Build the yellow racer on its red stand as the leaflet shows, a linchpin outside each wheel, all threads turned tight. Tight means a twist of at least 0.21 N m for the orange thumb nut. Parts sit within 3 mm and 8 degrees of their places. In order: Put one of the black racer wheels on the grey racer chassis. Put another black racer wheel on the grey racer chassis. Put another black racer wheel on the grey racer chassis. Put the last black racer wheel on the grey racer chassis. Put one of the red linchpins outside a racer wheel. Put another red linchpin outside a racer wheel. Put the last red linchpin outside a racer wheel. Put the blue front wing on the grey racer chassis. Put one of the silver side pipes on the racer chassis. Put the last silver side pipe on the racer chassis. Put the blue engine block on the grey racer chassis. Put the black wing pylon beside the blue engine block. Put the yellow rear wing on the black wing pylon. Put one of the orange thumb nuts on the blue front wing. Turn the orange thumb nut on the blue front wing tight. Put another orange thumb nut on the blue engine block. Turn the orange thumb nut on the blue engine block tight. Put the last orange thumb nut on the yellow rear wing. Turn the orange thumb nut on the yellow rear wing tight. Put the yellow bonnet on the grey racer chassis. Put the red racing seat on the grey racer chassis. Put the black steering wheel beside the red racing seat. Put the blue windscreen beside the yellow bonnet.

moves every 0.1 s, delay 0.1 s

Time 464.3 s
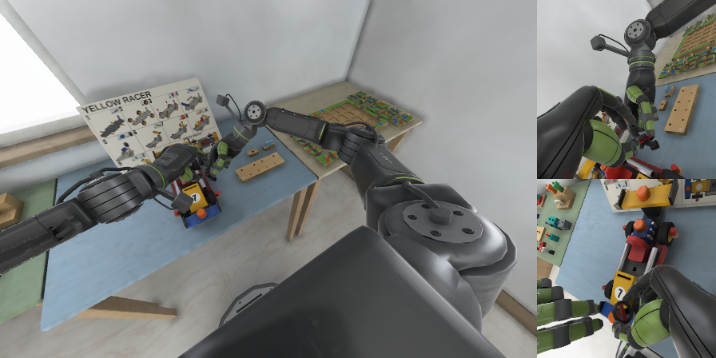C552 R457606339468538413433556548018t515525624i515570625m506545562r490543556l478541551e559578337 L456593331513589544475545415019t515470624i524436625m506436625r490460566l478461560e382565242

R499499499 L499500499
R499499498 L498500498
hold
hold
R500499499
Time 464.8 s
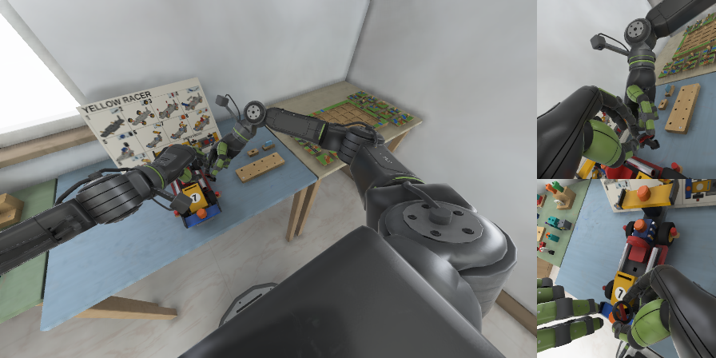C552 R457606339468538413433557549018t515525624i515570625m506545562r490543556l478541551e559578337 L455593331513589543475545415020t515470624i524436625m506436625r490460566l478461560e382566242

hold
Lt500502501i500498501
L500499499t500510503i499488503m500506496
Lt500524502i498473502m499518477
Lt500533499i495467498m500520461
Lt500531497i495473496m501511459
Li494485496m501503478
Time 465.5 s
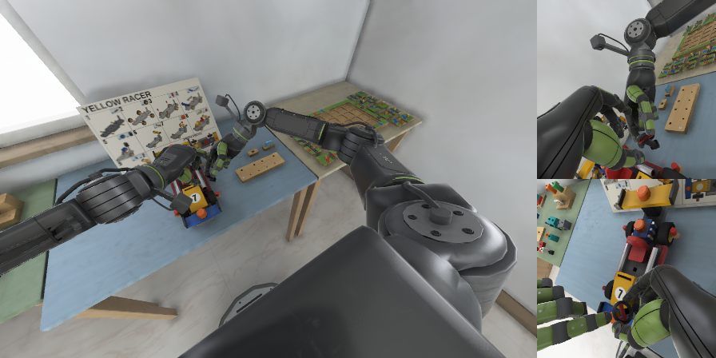C552 R457606339468538413433556549018t515525624i515570625m506545562r490543556l478541551e559578337 L455593331513589543475545415054t515499626i521404627m505457592r490460566l478461560e382566242

Lm500501492
Lm500500496
Li499498499
R500499499500499500500 L501499497501503505500t500498501i499500500
